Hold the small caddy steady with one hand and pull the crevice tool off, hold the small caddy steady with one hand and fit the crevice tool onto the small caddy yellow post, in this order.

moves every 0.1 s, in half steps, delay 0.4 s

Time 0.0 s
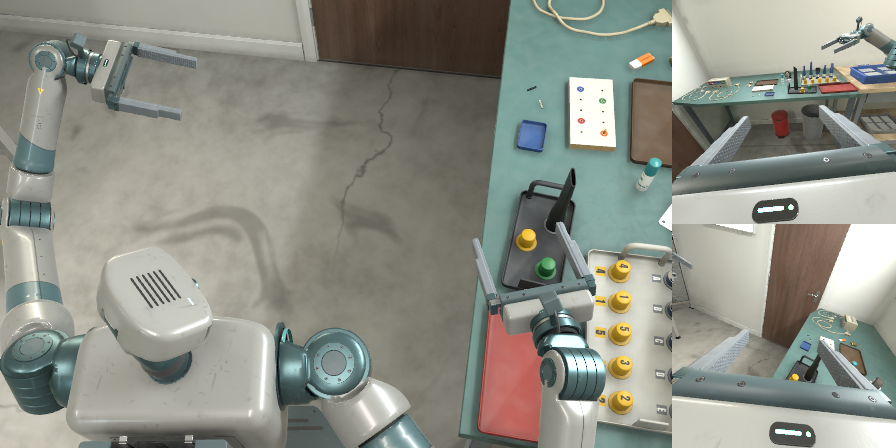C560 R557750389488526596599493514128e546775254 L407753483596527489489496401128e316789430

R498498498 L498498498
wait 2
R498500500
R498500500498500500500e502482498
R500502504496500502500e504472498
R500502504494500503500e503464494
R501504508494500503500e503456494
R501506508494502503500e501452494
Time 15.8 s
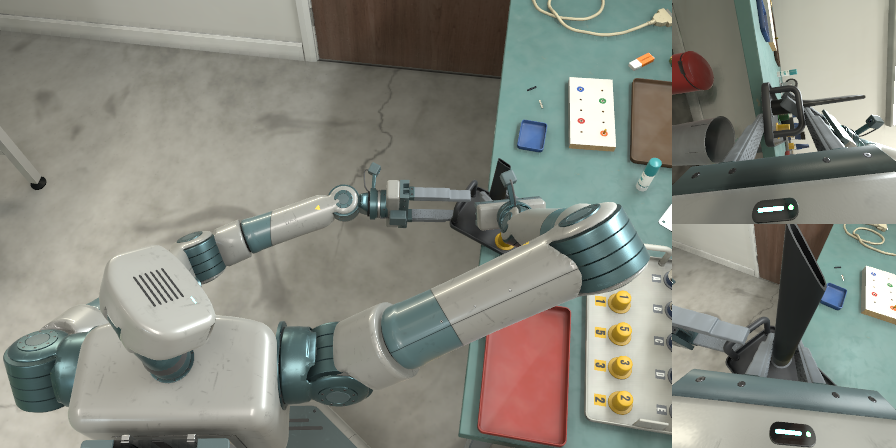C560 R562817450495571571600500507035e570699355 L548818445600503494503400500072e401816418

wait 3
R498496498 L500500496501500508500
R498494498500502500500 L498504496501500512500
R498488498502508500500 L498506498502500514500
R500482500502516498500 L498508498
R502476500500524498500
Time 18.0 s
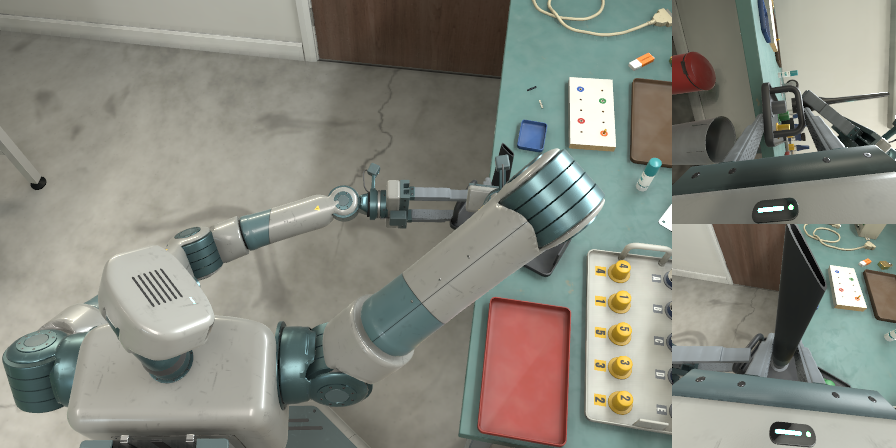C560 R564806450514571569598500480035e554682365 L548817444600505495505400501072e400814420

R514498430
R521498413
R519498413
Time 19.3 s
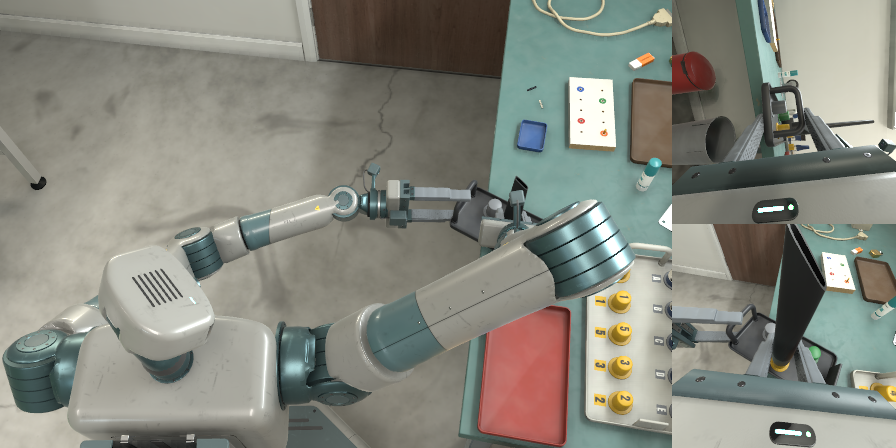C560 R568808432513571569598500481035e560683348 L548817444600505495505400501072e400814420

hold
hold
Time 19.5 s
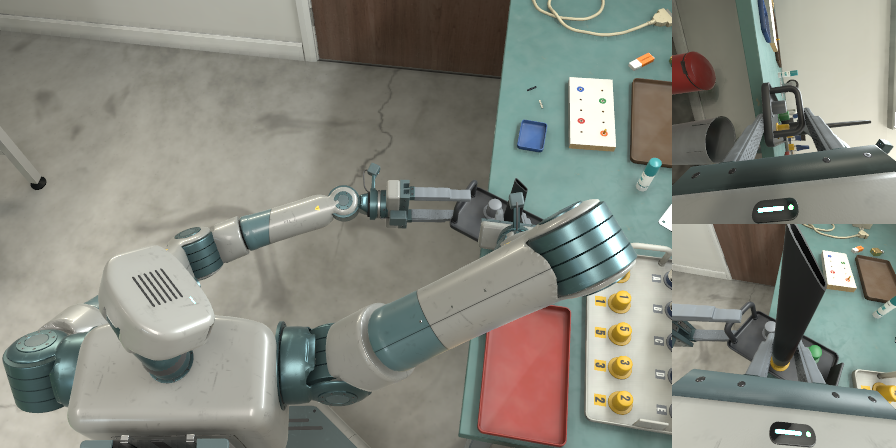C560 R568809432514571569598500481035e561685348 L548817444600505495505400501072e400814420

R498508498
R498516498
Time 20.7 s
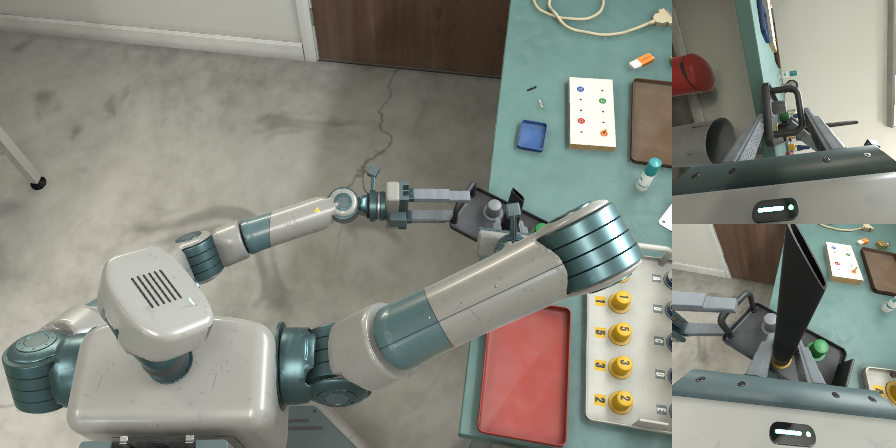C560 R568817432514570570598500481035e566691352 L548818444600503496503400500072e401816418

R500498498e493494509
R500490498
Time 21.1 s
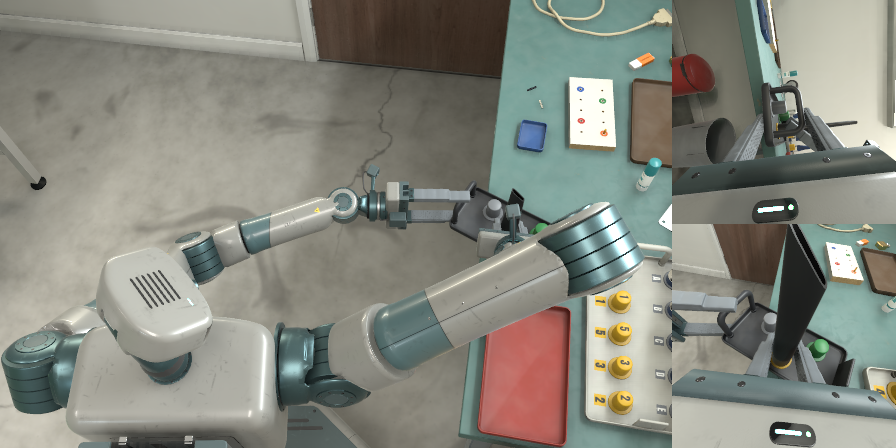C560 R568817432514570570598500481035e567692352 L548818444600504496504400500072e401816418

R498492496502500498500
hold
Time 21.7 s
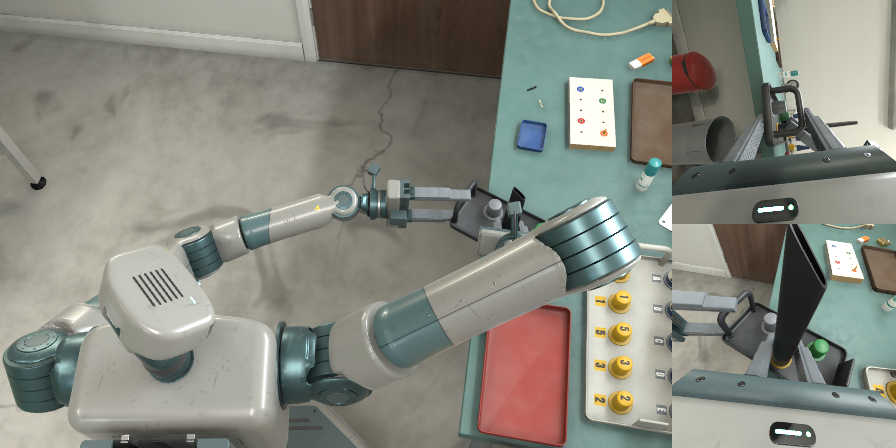C560 R568817432513571569598501480035e565690353 L548817444600505495505400501072e400814420

L500498496504502496500
L500496496502502498500
hold
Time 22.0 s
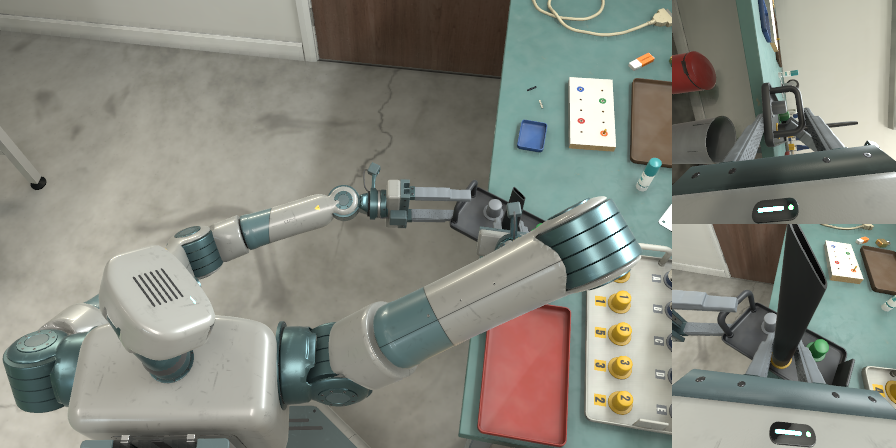C560 R568817432514571569598501480035e565690353 L548817444600505495505400501072e400813420

R497496494
R494486483500496500500
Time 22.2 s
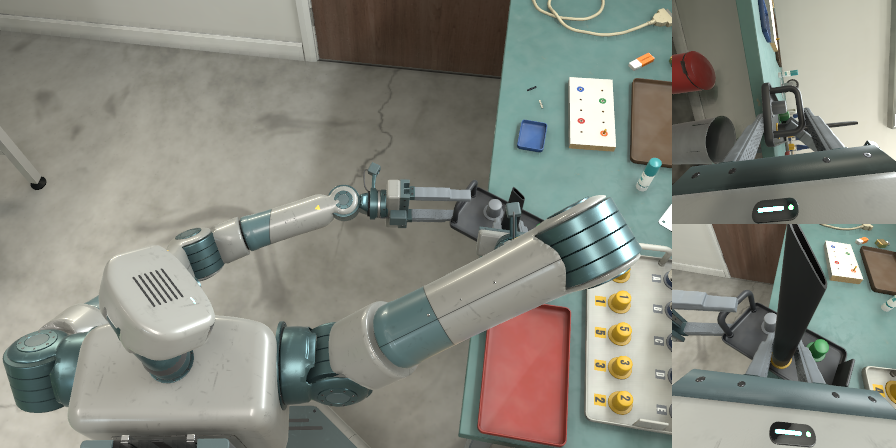C560 R568817432514571569598500480035e565691353 L548817445600505495505400501072e401815419

R490472465498494500500
R485450441498488500500
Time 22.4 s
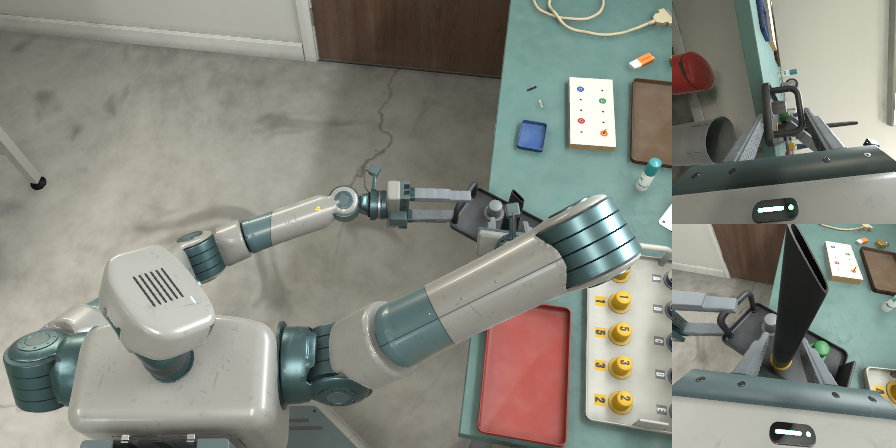C560 R568818432514570570598500480056e565691354 L548818444600504494504400499072e401815418

R481434422498484500500
R486434425498478498500
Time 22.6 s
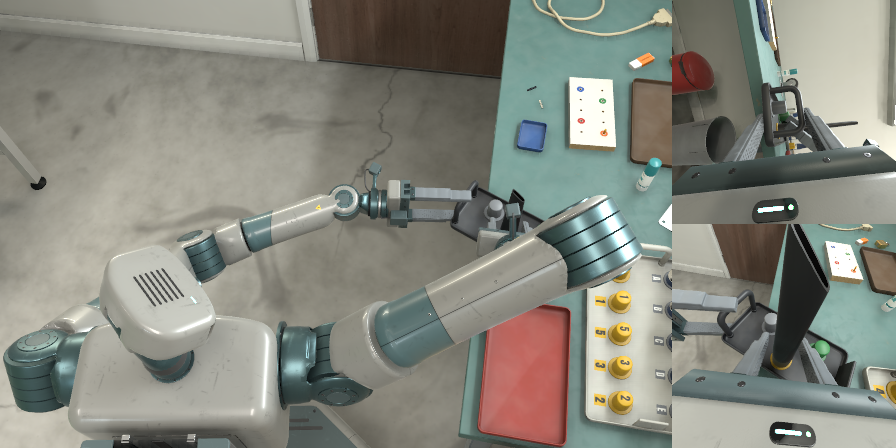C560 R568818432514570570598500480056e565691354 L549818444600504494504400500072e401815418

R491444435496474498500e484492355
R503460455494470499500
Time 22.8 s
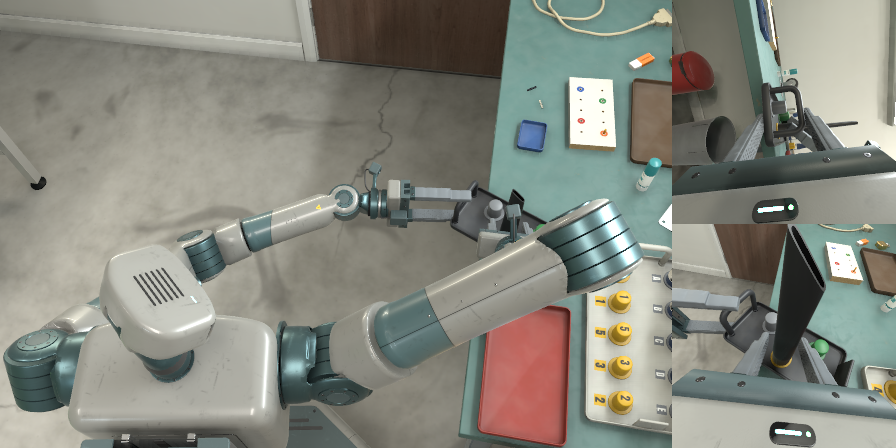C560 R568816430513570570598500482056e565690351 L549818445600504494504400500072e401815418

R517478476494468497500 L498498500
R527490493494464497500e552616366
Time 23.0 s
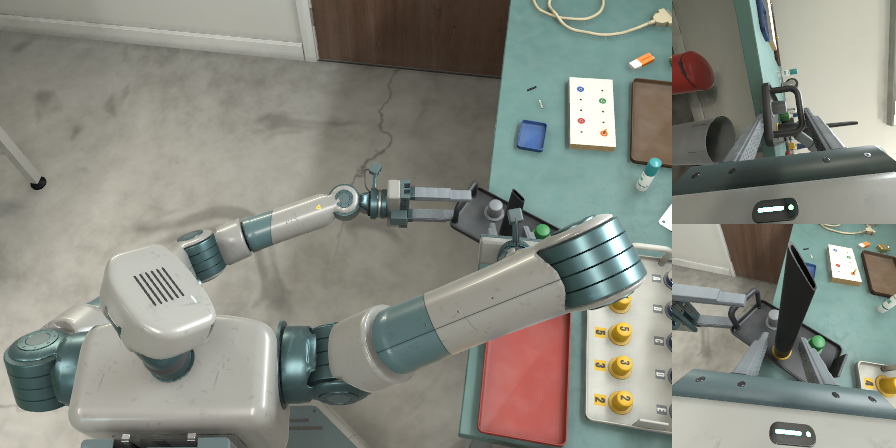C560 R566811425510571570599500486056e563686341 L549818445600504494504400500072e401815418

R533500504494462497500e562642389
R532500513494458497500e562646423
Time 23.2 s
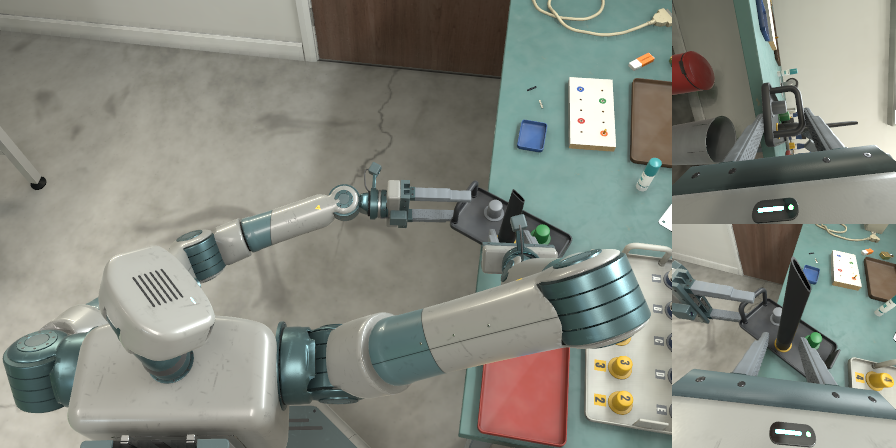C560 R565806419506571570600499493056e561684329 L548817444600504494504400499072e401815419

R532502515494456497500e558636457
R534502516492454497500
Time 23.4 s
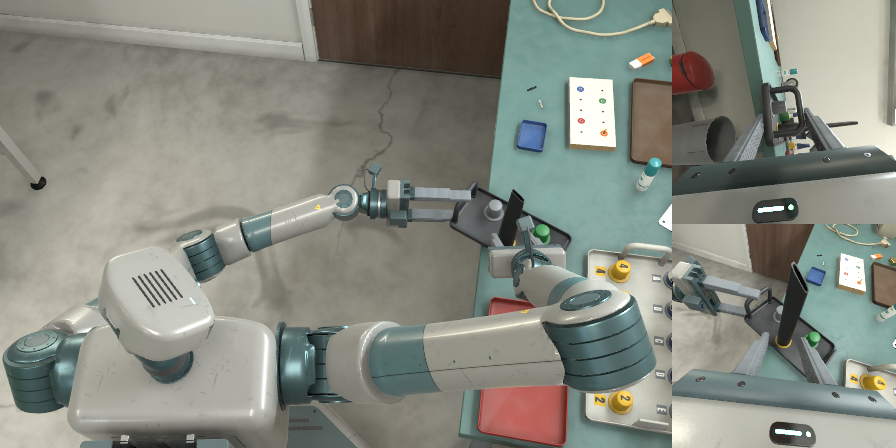C560 R566804416500572569600499502056e562688317 L548817444600504494504400499072e401815418

R534504514492454497500
R536504514492454497497
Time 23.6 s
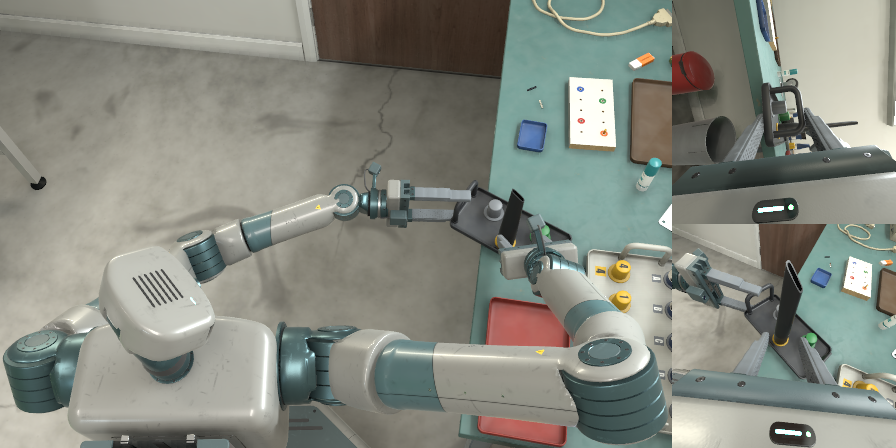C560 R569804416493573568599498512056e567699306 L548818444600504494504400500072e401815418

R538504514494452497500
R540502514494452497500
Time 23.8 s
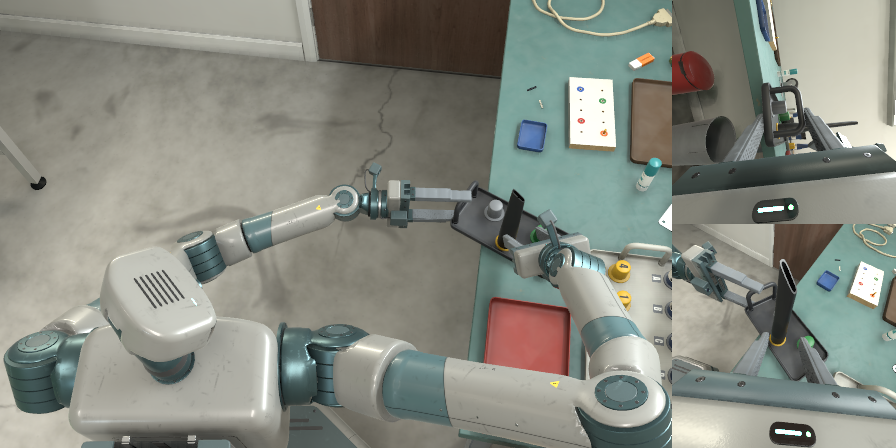C560 R572804418486575565597497524056e571711301 L549818444600504494504400500072e401815418

R540502514494452497500
R540502514494454497500
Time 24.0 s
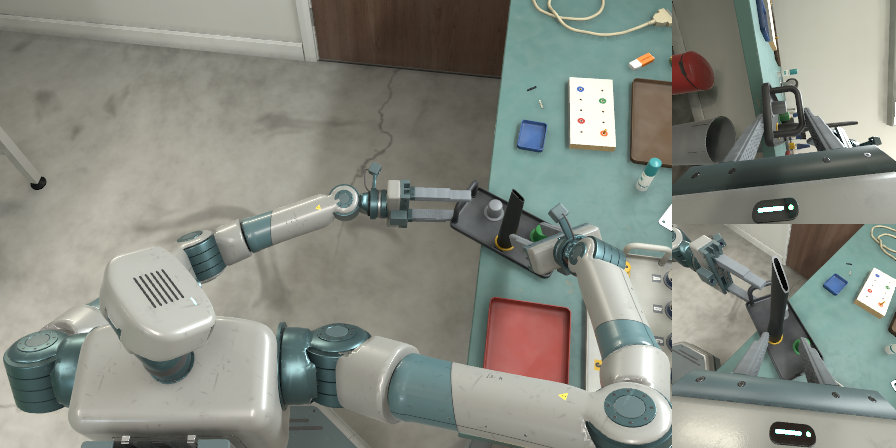C560 R575805419478576561593497537056e575720301 L548818445600504494504400500072e401815418

R538506514494454497500
R534512514494454497496
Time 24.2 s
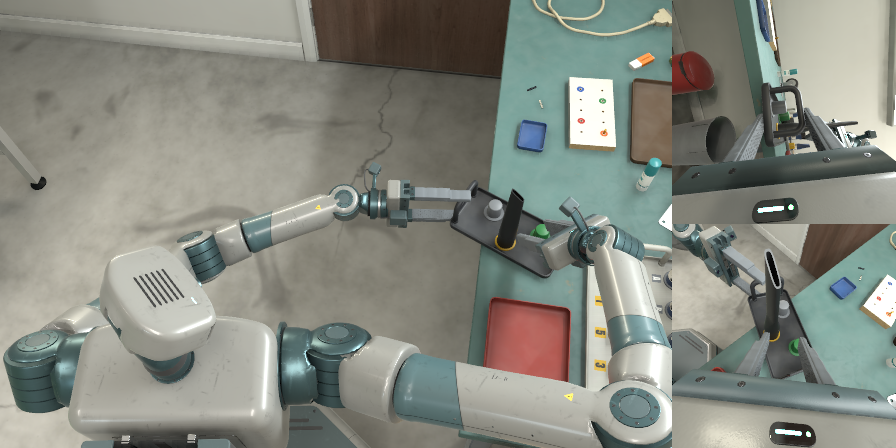C560 R579805420471578556587498549053e579726304 L548818445600504494504400500072e401815418

R518532518494460497500
R495552525496470496500
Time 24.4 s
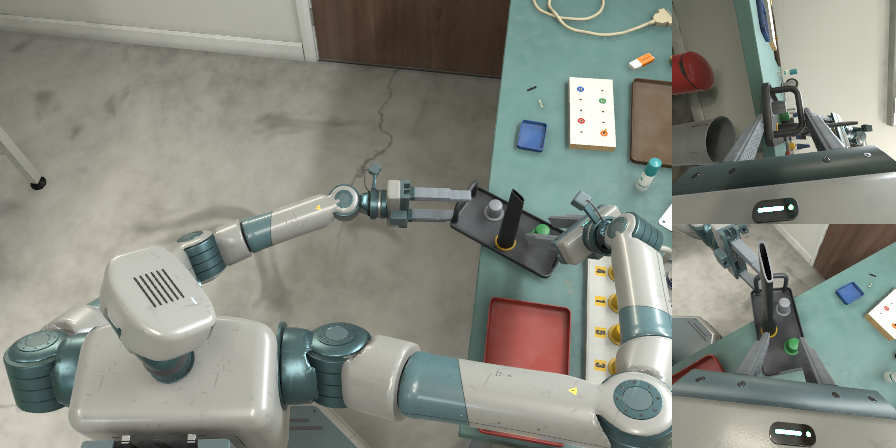C560 R582805422464579550579498561053e582731309 L548818445600504494504400500072e401815418

R477560527496482498500
R470558521498492498500
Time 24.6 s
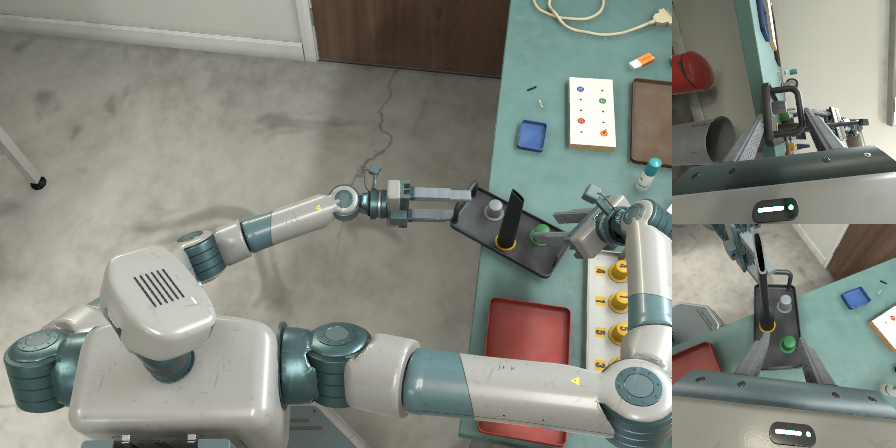C560 R585806423460580545573498568053e584736315 L548818445600504494504400500072e401815418

R473544515
R479530510
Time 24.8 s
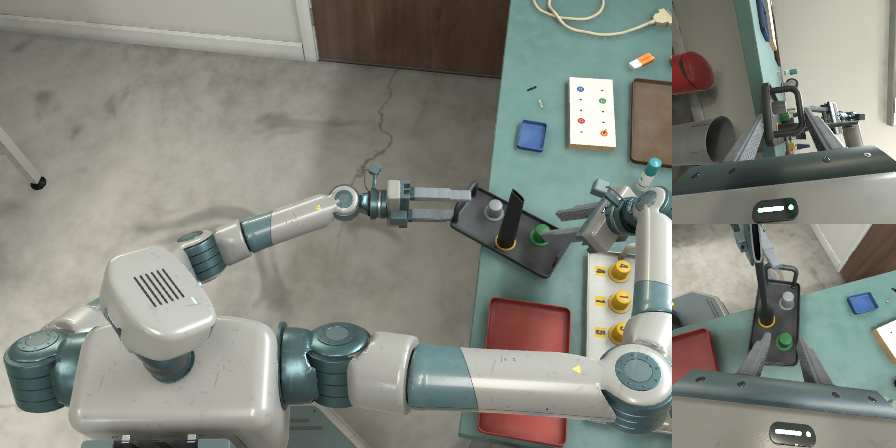C560 R588807424455581538563499578049e586740322 L548818445600504494504400500072e401815418

R487516506
R492508503
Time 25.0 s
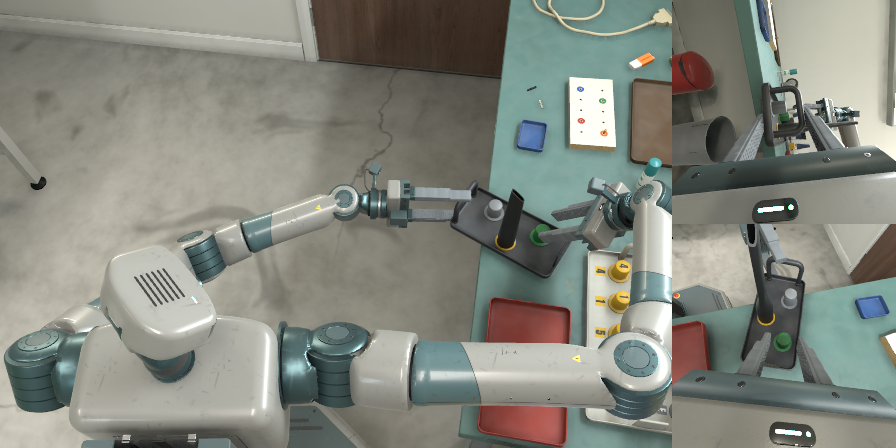C560 R587813427452582532555500583049e587744327 L549818445600504494504400500072e401815418

hold
R498498498500500500494
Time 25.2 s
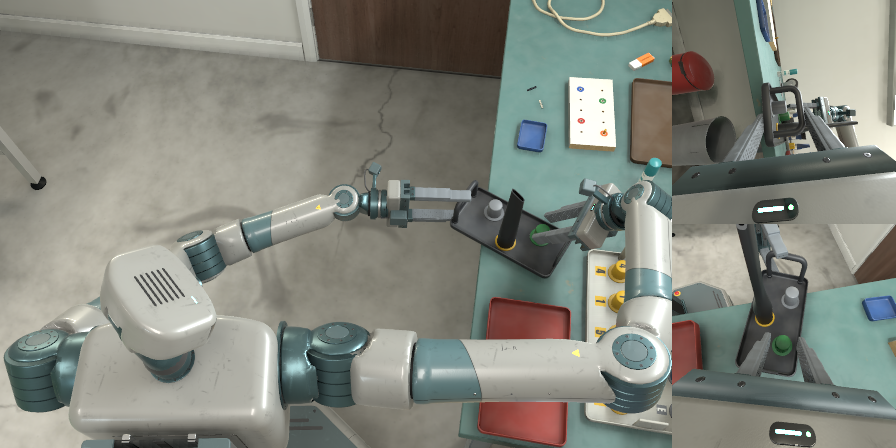C560 R585818429452582531554501584049e588745329 L548818445600504494504400500072e401815418

hold
R498498498
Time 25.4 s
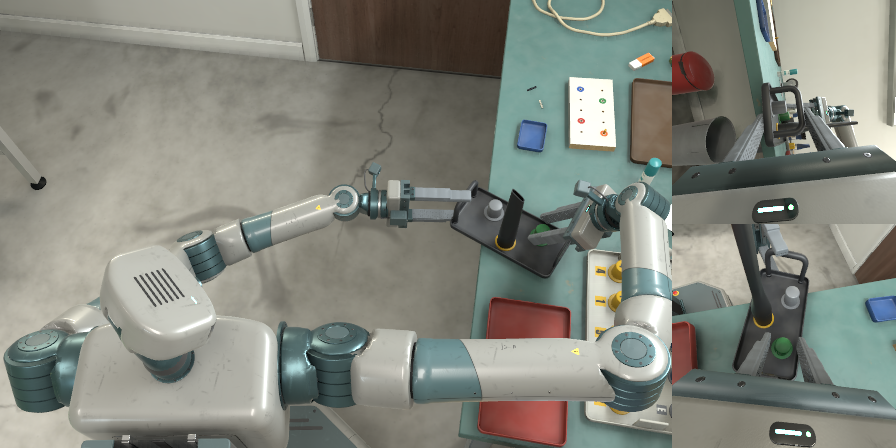C560 R583820429452582531554500584049e588746330 L548818444600504494504400500072e401815418

hold
R496498498502500500460
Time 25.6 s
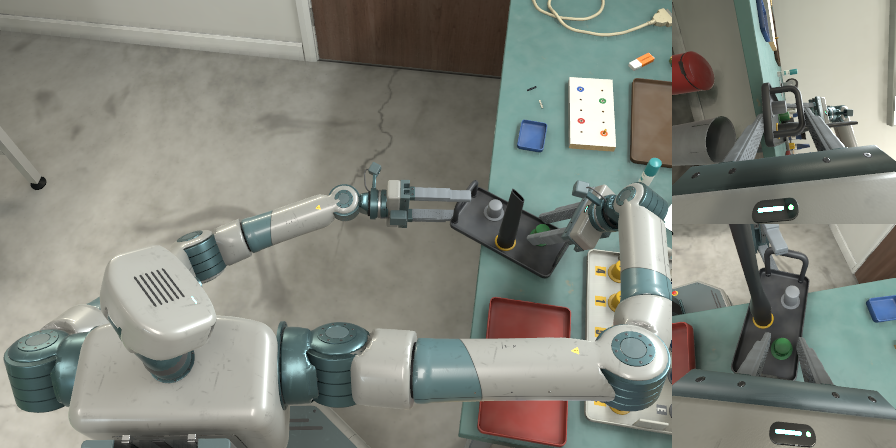C560 R583820430452582531555500584049e588746330 L548818445600504494504400500072e401815418

R498498498502500500460
R498498498500500500490
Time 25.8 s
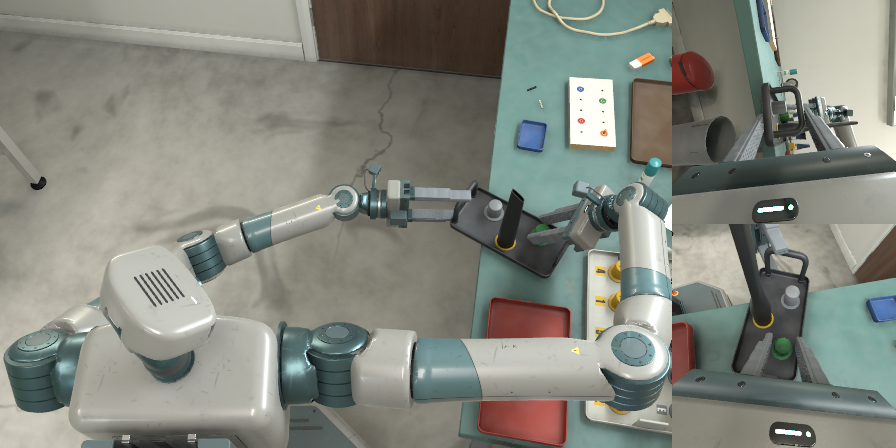C560 R583820430452582531555501584043e588746330 L548818445600504494504400500072e401815418

R498496498500500500490
R498496498500500500490
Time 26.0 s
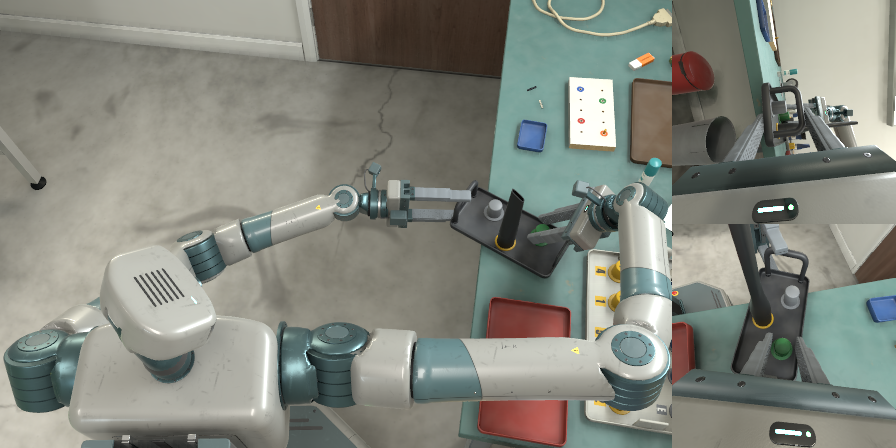C560 R583820430452582531555501584031e588746330 L548818445600504494504400500072e401815418

hold
hold
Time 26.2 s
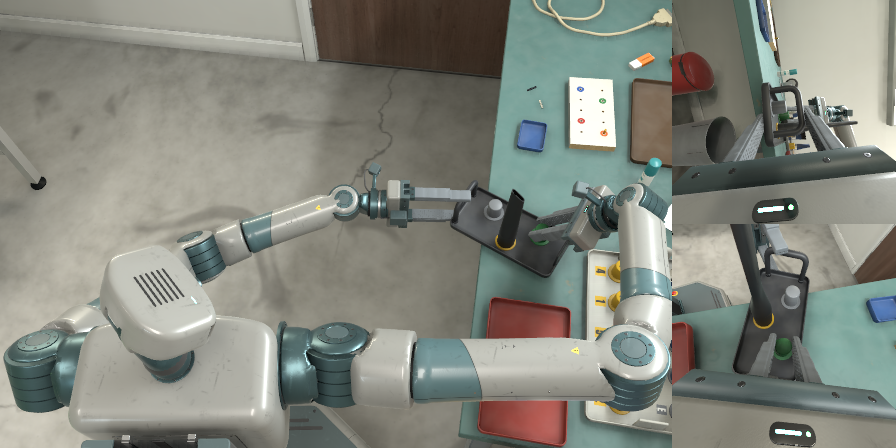C560 R583820430452582531555500584029e588746330 L548818445600504494504400499072e401815418

hold
hold
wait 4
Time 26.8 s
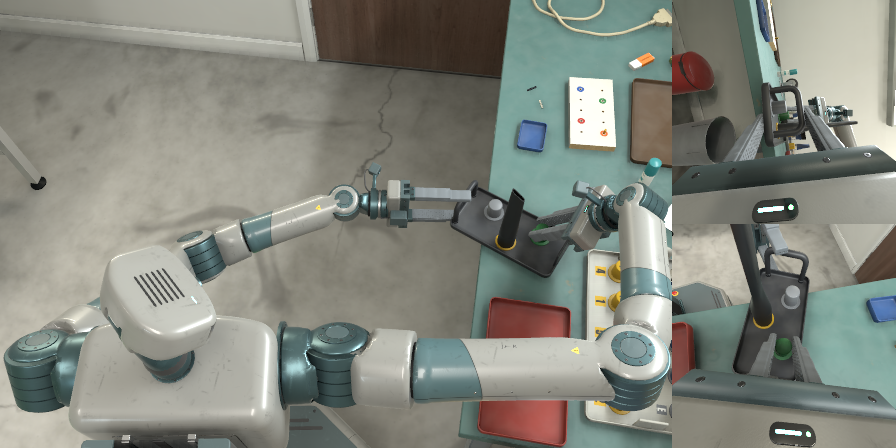C560 R583820430452582531555500584029e588746330 L548818445600504494504400500072e401815418

L498496496500500500532
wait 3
L492496499
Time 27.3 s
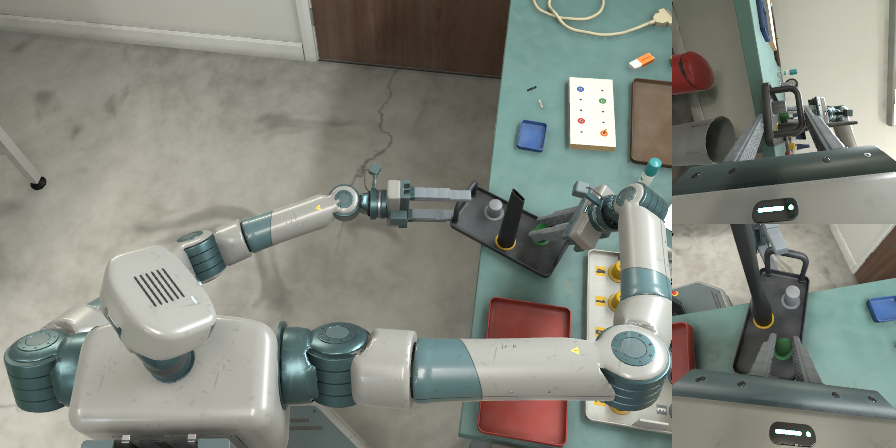C560 R583820430452582531555500584029e588746330 L548818445600504494504400500074e401815418

L480496500
R496496496500502500500 L462496500
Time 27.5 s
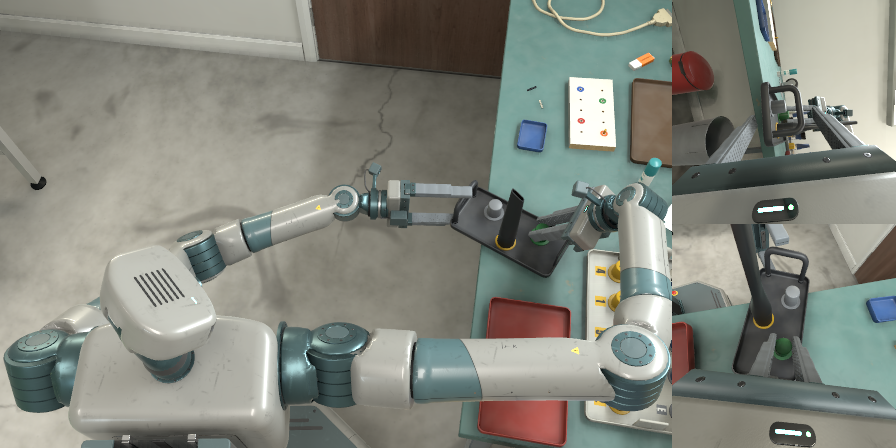C560 R583820430452582531555500584029e588746330 L549817444600504494504400500104e401815418

R495494494500508500500 L436494501
R495494490500516500500 L414492501
R496494486500526500500 L394490504
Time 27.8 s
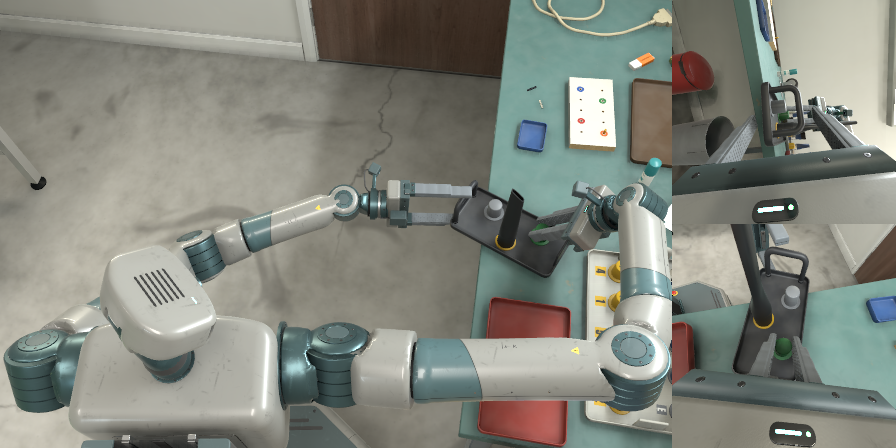C560 R583820430452582531555500584029e588746330 L548817444600504494504400500104e401815418

R496494480500534500500 L386482503
R497494476500540500500 L384474503
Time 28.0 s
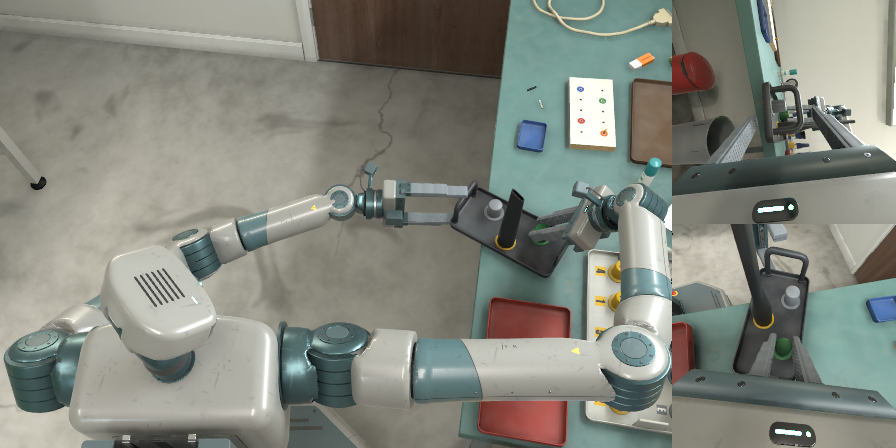C560 R583820430452582532555500584029e588746330 L545817445600504494504400500104e398815419

R497494474500542500500 L386466503
R497494474500544500500 L392462502
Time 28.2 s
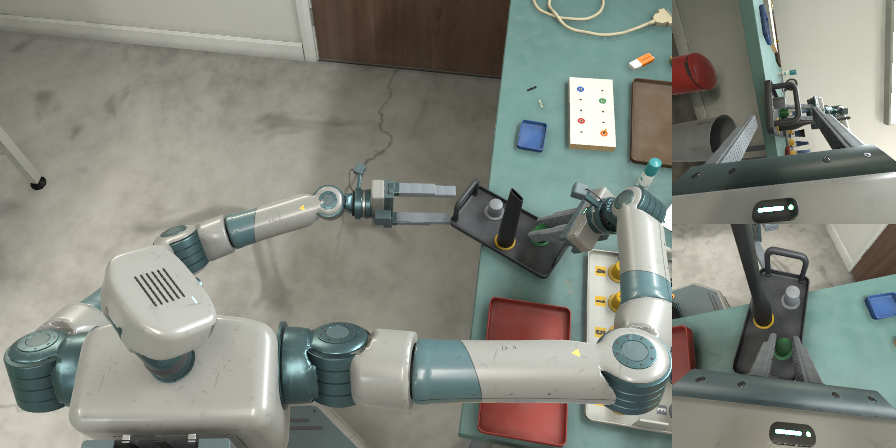C560 R583820429454582534559500581029e587744328 L538817445600504495504400500104e391816422

R497496474500544500500e483460454 L401462501
R499496474500546502500 L422468501
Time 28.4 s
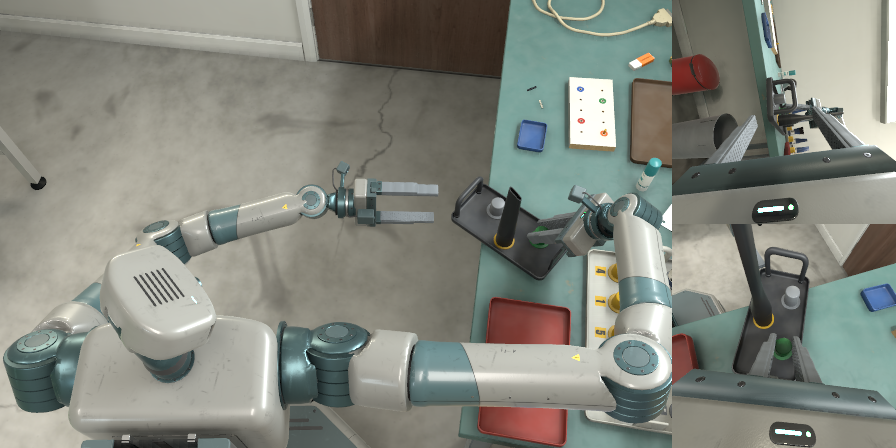C560 R583820428458582538567500574029e587741325 L529816446600504495504400500104e381815425

R499496472500544502500 L444476500
R501496472500544502500 L468486500
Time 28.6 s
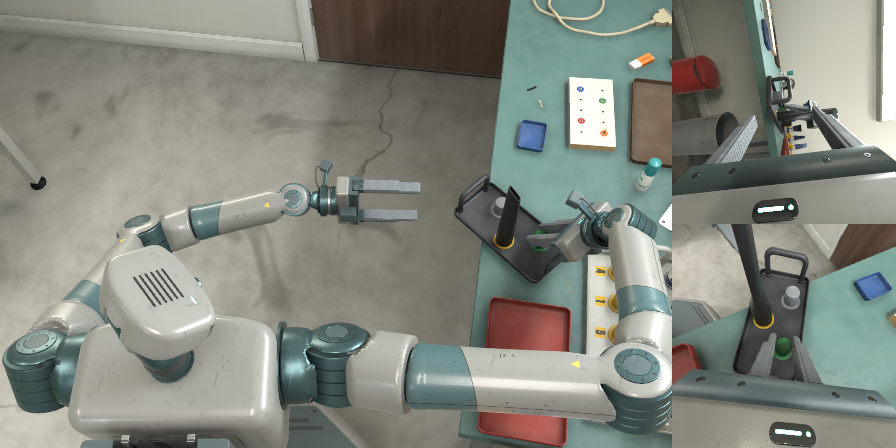C560 R583820426463582543576500565029e585737320 L519813446600504495504400500104e371813428

R501496472500544500500
R503496473500546500500
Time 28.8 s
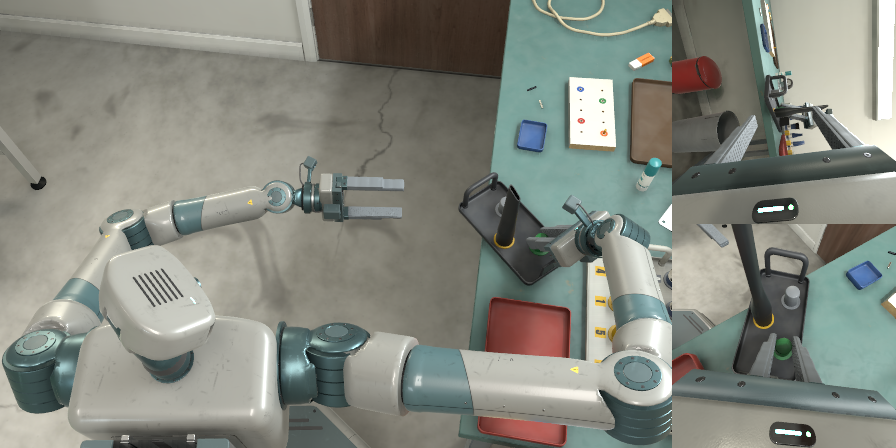C560 R582820424469582548584499555029e584733316 L511810447600504495504400500104e363811431

R503496473500546500500
R501496474500544500500e470404538
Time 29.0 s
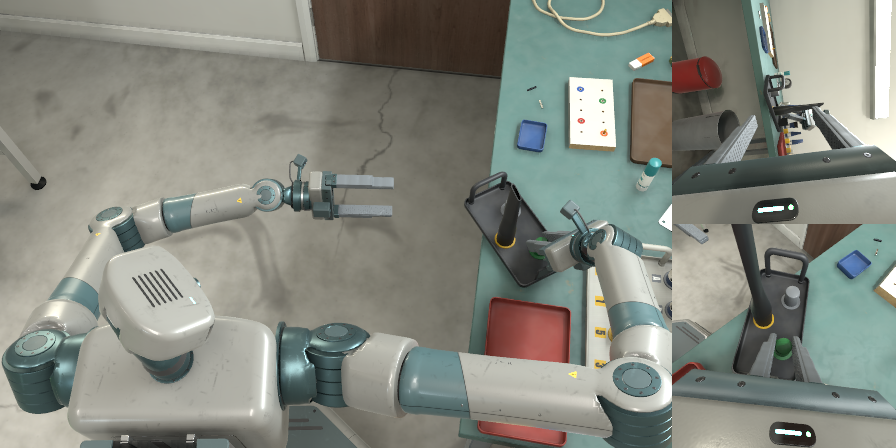C560 R583820422474582551589500546029e582730312 L508809447600504494504400500104e357809432

R501496474500542500500e463388564
R503496475498542500500
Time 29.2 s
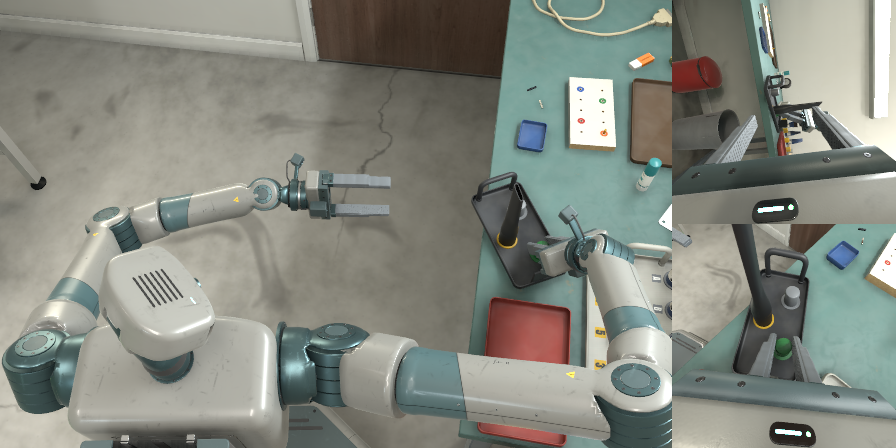C560 R583820420482582555595500531029e580725310 L506808447600504494504400500104e356809432

R505498475498544500500
R508498477498542500500
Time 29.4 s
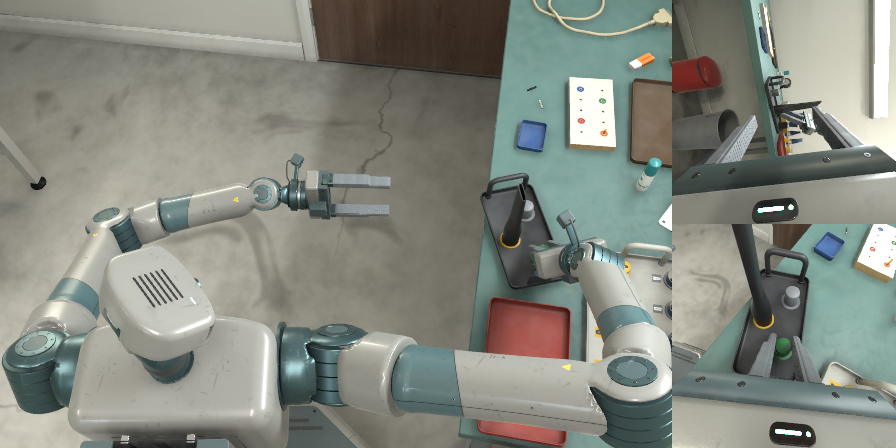C560 R584820418490582557598500518029e578718310 L506808447600504494504400500104e356809431

R508498477500540500500
R508498481500532500500
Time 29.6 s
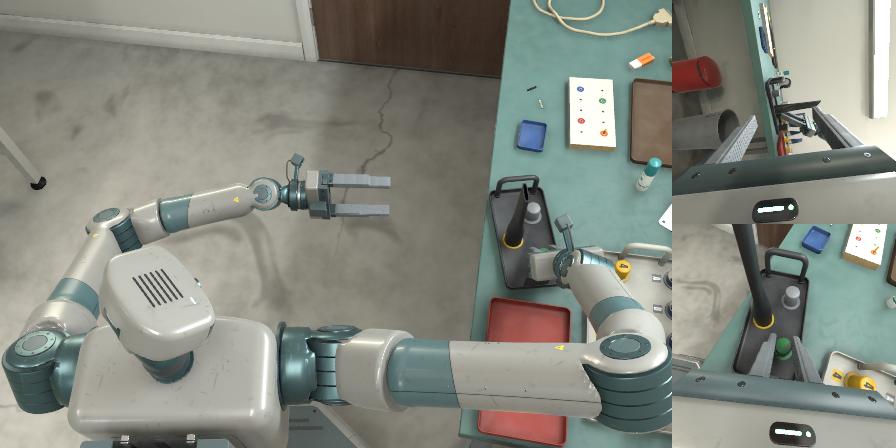C560 R584820416495582558600500509029e575709314 L506808447600504494504400500104e356809431

R506498485500524500500
R503498490500514500500 L498496496
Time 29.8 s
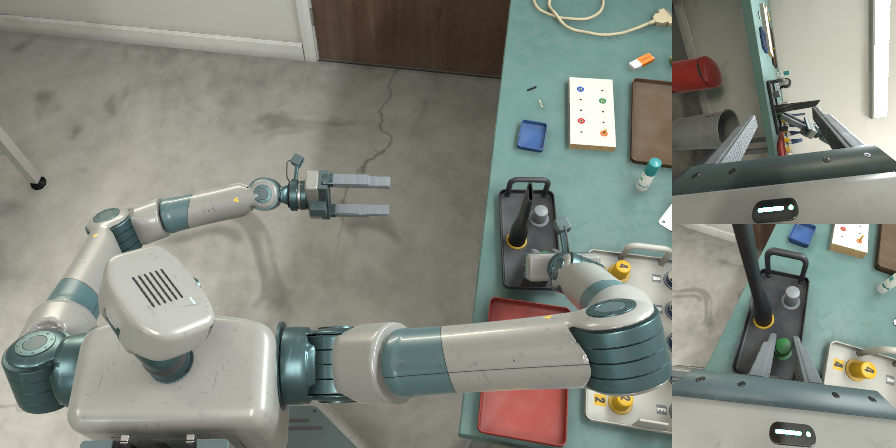C560 R585820414504582557600500493029e571699322 L506809447600504494504400500104e356809431

hold
hold
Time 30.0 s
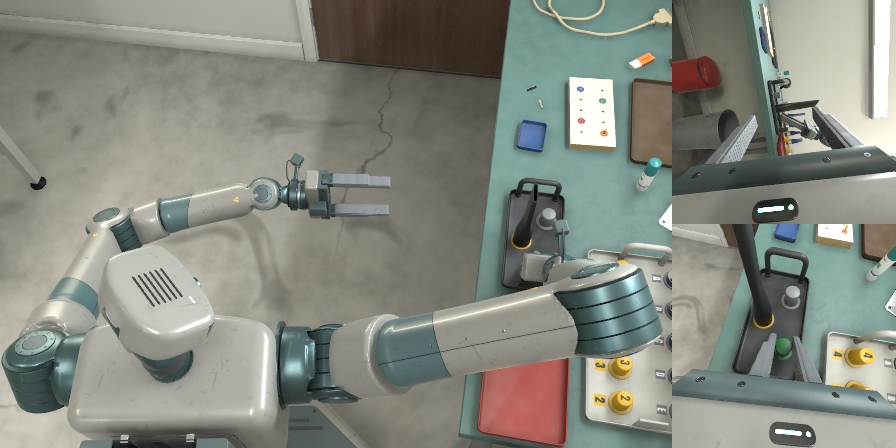C560 R585820412510582557598500482029e567692331 L506809447600504494504400500104e356809431

hold
R498496498498500500519
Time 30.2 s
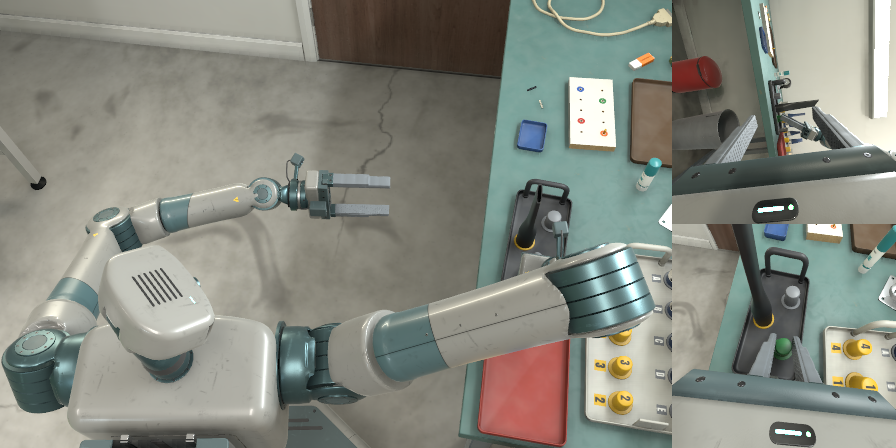C560 R586820412514582556597500476029e565689336 L506809447600504494504400500104e356809431

hold
hold
